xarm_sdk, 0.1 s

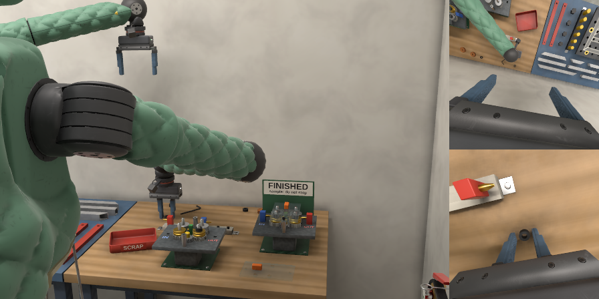R 890 -94 14, 0 0 -100, 1 100 0, 33. L 900 -16 539, 0 0 -100, 0 100 0, 110. Base. Camera -766 -657 718, 95 19 -26, 19 -98 -3
right.set_servo_cartesian([890.4, -94.4, 13.6, -179.9, 0.0, 179.7])
right.set_gripper_position(252)
left.set_servo_cartesian([900.2, -16.4, 539.5, 179.9, -0.1, 180.0])
left.set_gripper_position(850)
base.move(0.0, 0.0, 0.0)

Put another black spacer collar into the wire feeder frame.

right.set_servo_cartesian([889.6, -93.8, 13.9, -179.9, 0.0, 179.6])
right.set_gripper_position(0)
left.set_servo_cartesian([900.3, -16.4, 539.4, 179.9, -0.1, 180.0])
